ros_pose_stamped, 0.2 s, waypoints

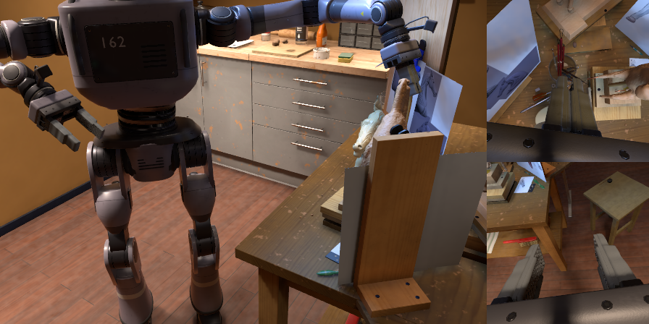R 410 -107 1057, 53 65 -53, 77 -64 -1, 60. L 384 684 1088, 46 23 -86, 47 -88 2, 5. Camera 1277 74 1413, -87 17 -46, 20 98 -2
right_pose: {position: {x: 0.4100, y: -0.1069, z: 1.0567}, orientation: {x: -0.793, y: -0.372, z: -0.435, w: 0.209}}
right_gripper: {position: 0.0599}
left_pose: {position: {x: 0.3839, y: 0.6840, z: 1.0877}, orientation: {x: -0.934, y: -0.238, z: -0.262, w: 0.057}}
left_gripper: {position: 0.0046}

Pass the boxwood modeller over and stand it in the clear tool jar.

right_pose: {position: {x: 0.4100, y: -0.1069, z: 1.0570}, orientation: {x: -0.793, y: -0.372, z: -0.435, w: 0.209}}
left_pose: {position: {x: 0.4030, y: 0.7036, z: 1.0627}, orientation: {x: -0.933, y: -0.238, z: -0.263, w: 0.058}}
left_gripper: {position: 0.0000}
